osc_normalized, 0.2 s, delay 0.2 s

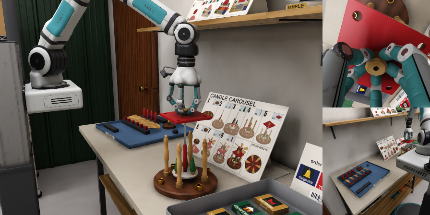R 457 -393 274, -4 1 -100, 87 -49 -4, 24, tips 0 -19 145, 19 -6 146, 12 17 146, -12 16 146, -20 -6 146. Base. Camera -14 -1262 506, 39 89 -22, 91 -41 -2

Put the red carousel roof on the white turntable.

[-0.004, 0.001, -0.094, 0.000, 0.000, 0.000, 0.88, 0.000, 0.000, 0.000, 0.000, 0.000, 0.000, 0.000, 0.000, 0.000, 0.000, 0.000, 0.000, 0.000, 0.000, 0.000, 0.000, 0.000, 0.000]
